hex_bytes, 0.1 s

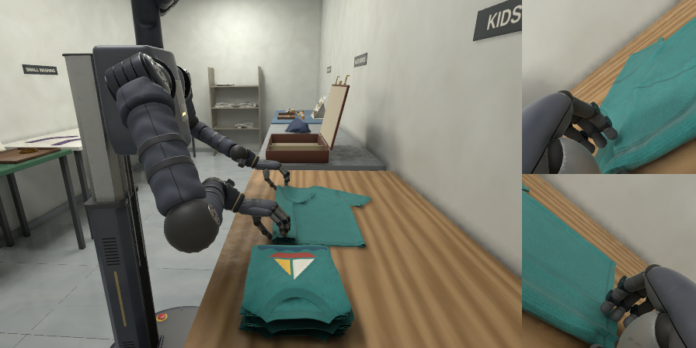R 39 417 778, 42 90 -4, 90 -43 -8, 33, tips 15 23 124, 21 71 125, 4 71 125, -13 70 121, -28 70 109. L 76 416 1188, 42 90 -4, -90 43 8, 33, tips 15 -23 124, 21 -71 125, 4 -70 125, -13 -70 122, -28 -71 109. Base. Camera 443, 0 29 96, 100 2 0

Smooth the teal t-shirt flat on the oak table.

800800800800800800AA3800800800800800800800800800800800800800800800800800800800800800ABA800800800800800800800800800800800800800800800800800800
